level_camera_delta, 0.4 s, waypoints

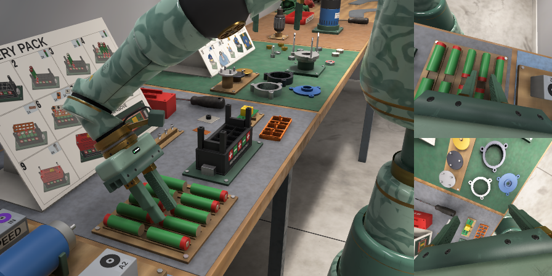R 193 263 1294, 0 100 0, 98 0 20, 110. L -75 433 646, 54 80 -26, -43 0 -90, 29. Base. Camera 467, 0 42 91, 100 0 0

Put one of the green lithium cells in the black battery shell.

L500513500500500500500 B500500500
